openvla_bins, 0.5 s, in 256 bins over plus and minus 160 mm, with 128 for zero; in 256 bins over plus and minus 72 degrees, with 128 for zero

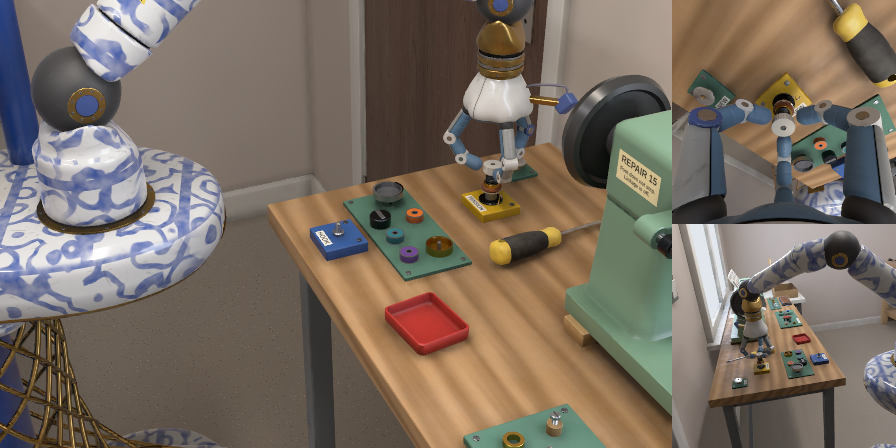R 217 -73 1386, 3 85 53, -77 36 -53, 32, tips 0 -24 133, 20 12 133, -21 12 132. Base. Camera 738, -3 -85 -53

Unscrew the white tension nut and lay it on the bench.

128 128 128 130 190 167 57 128 128 128 128 128 128 128 128 128 128 128 128
